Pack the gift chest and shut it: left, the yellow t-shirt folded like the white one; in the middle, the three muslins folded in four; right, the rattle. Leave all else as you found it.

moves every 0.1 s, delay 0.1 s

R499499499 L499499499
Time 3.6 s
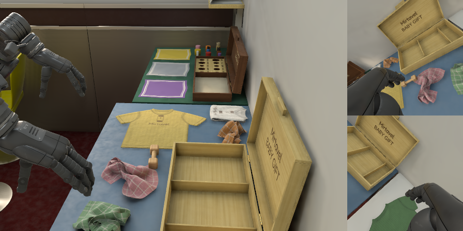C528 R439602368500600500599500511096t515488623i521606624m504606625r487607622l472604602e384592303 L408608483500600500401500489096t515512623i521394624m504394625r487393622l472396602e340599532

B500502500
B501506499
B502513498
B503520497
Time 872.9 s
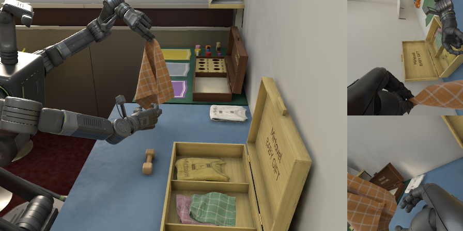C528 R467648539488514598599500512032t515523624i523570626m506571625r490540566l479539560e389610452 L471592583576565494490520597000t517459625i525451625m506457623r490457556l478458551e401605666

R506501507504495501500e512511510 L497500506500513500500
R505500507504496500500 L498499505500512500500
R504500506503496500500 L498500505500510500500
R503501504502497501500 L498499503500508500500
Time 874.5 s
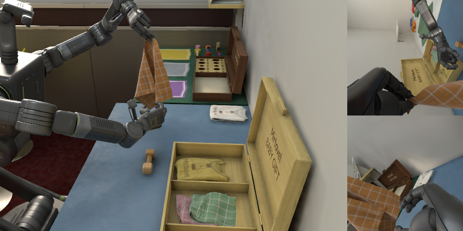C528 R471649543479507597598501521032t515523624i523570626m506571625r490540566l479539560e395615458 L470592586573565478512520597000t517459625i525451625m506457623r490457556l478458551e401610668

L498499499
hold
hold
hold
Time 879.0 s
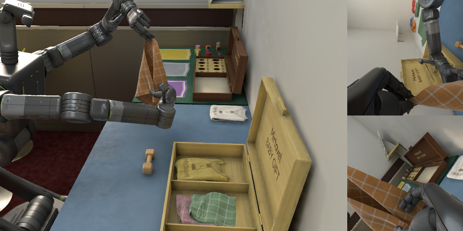C528 R475642569439502579579500561032t515523624i523570626m506571625r490540566l479539560e412628497 L470593586573565478512520597000t517459625i525451625m506457623r490457556l478458551e401610668

hold
hold
hold
hold
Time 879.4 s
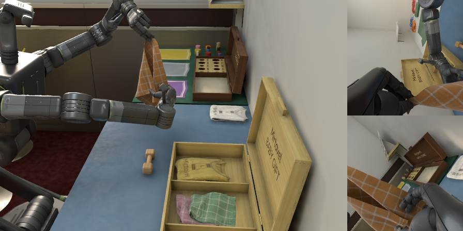C528 R475642569439502579579500561032t515523624i523570626m506571625r490540566l479539560e412628497 L470593586573565478512520597000t517459625i525451625m506457623r490457556l478458551e401610668

hold
hold
hold
hold
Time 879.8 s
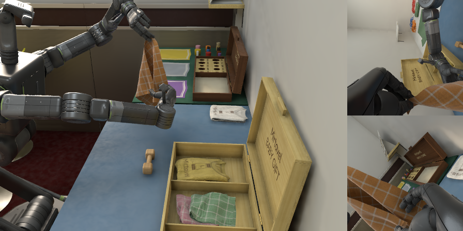C528 R475642569439502579579500561032t515523624i523570626m506571625r490540566l479539560e412628497 L470593586573565478512520597000t517459625i525451625m506457623r490457556l478458551e401610668

hold
hold
hold
hold
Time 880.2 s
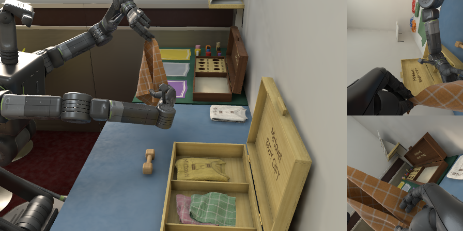C528 R475642569439502579579500561032t515523624i523570626m506571625r490540566l479539560e412628497 L470593586573565478512520597000t517459625i525451625m506457623r490457556l478458551e401610668

hold
R497498499
R495498499
R494498499
R493499499499499499500
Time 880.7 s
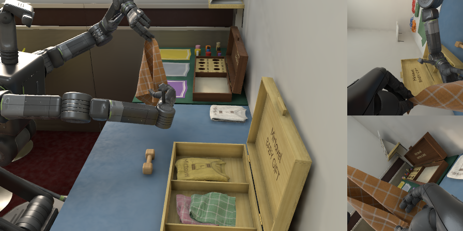C528 R474642569439501579579500561032t515523624i523570626m506571625r490540566l479539560e412626495 L470593586573565478512520597000t517459625i525451625m506457623r490457556l478458551e401610668

R491498499
R490498500
R489498499500499500500
R489499499
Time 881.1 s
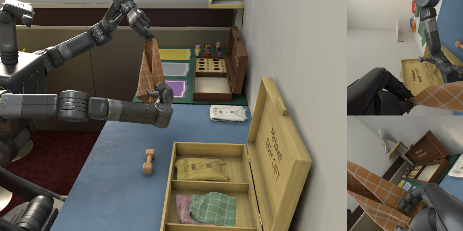C528 R472642569438503578578500562032t515523624i523570626m506571625r490540566l479539560e411624493 L470593586573565478512520597000t517459625i525451625m506457623r490457556l478458551e401610668

R489499500500499500500
R490499500
R491498499500499500500
R492498499
